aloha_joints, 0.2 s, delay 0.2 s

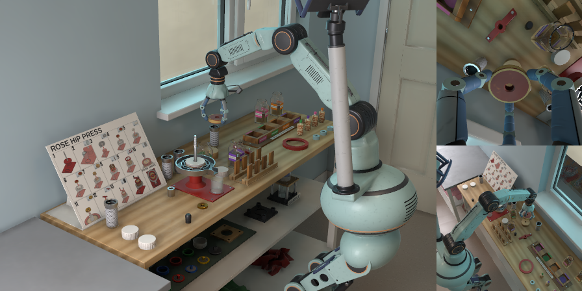R joints 1 33 75 0 63 -98, 574 -9 175, 0 -1 -100, -14 99 -1, 68, tips 0 -41 146, 37 21 146, -37 22 146. Torso joints 240. Base. Camera -809 1884 1041, 54 -74 -39, -81 -59 1
[0.012, 0.584, 1.300, -0.008, 1.092, -1.718, 0.48, 0.000, -0.041, 0.146, 0.037, 0.021, 0.146, -0.037, 0.022, 0.146, 0.240, 0.000, 0.000, 0.000]

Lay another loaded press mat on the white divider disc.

[-0.180, 0.475, 1.413, -0.033, 1.095, -1.604, 0.38, 0.000, -0.032, 0.145, 0.026, 0.015, 0.144, -0.026, 0.016, 0.145, 0.240, 0.000, 0.000, 0.000]
